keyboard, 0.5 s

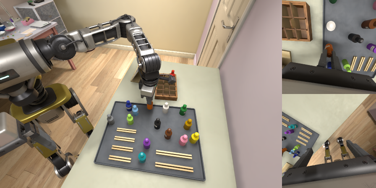R -268 293 69, 0 100 0, -79 0 -62, 110. L 23 476 376, 0 100 1, -31 1 -95, 15. Base. Camera 560, -3 75 66, 100 4 0

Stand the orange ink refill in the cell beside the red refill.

L> d20 r75 w25 q18 x14
